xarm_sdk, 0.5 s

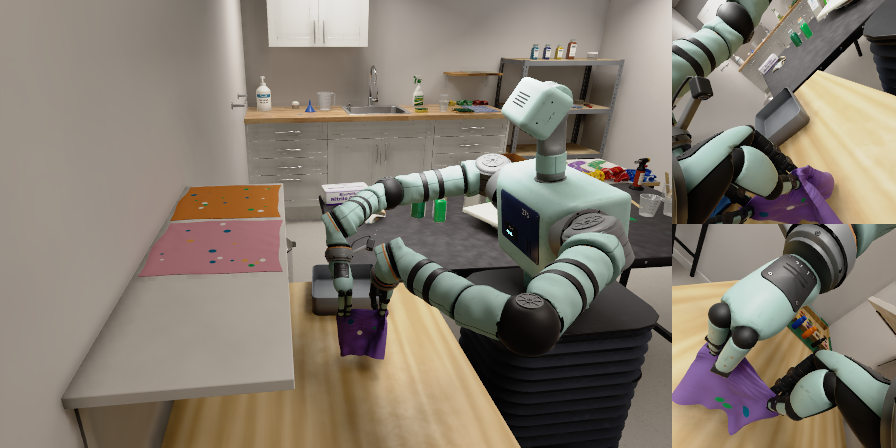R 550 82 919, 0 -1 -100, 11 99 -1, 0, tips 13 30 105, 19 42 106, 4 43 106. L 466 79 918, 0 0 -100, -14 99 0, 0, tips 12 -28 105, 17 -40 105, 3 -41 105. Base. Camera 673 964 1504, -11 -92 -38, -99 11 0
right.set_servo_cartesian([550.0, 81.9, 918.9, -179.7, -0.1, 174.0])
right.set_gripper_position(0)
right.move_thumb(13.2, 30.0, 105.2)
right.move_index(19.2, 42.1, 105.5)
right.move_middle(4.1, 42.9, 105.6)
left.set_servo_cartesian([465.8, 79.1, 918.3, 180.0, -0.1, -171.8])
left.set_gripper_position(0)
left.move_thumb(11.5, -28.3, 104.7)
left.move_index(17.4, -39.9, 104.8)
left.move_middle(3.0, -41.2, 105.1)
base.move(0.0, 0.0, 0.0)

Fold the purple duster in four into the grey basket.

right.set_servo_cartesian([550.4, 81.7, 918.8, -179.6, -0.1, 174.0])
right.move_thumb(15.2, 54.4, 95.1)
right.move_index(15.8, 27.7, 98.7)
right.move_middle(4.4, 35.3, 101.6)
left.set_servo_cartesian([465.6, 79.4, 917.7, 180.0, -0.1, -171.8])
left.move_thumb(14.9, -50.6, 96.1)
left.move_index(15.9, -26.1, 97.8)
left.move_middle(3.6, -34.7, 101.3)
